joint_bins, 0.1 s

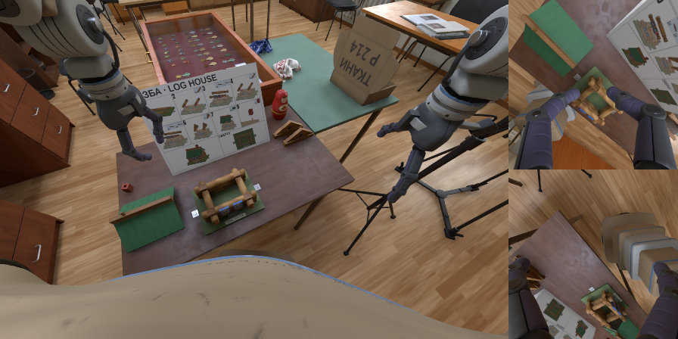R joints 139 35 -126 121 -66 29 0, 339 -267 256, 0 0 -100, -99 17 0, 126, tips 0 -90 136, 0 88 138. L joints 135 37 -121 120 -71 28 -22, 341 273 255, 0 0 -100, 99 -17 0, 36, tips 0 26 146, 0 -26 146. Torso joints 522. Base. Head 5 57. Camera 89 7 578, 54 5 -84, 9 -100 0

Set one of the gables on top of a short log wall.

128 128 128 128 128 128 128 255 128 128 128 128 128 128 128 128 128 128 128 128 128 72 128 128 128 128 128 128 128 129 127 133 128 128
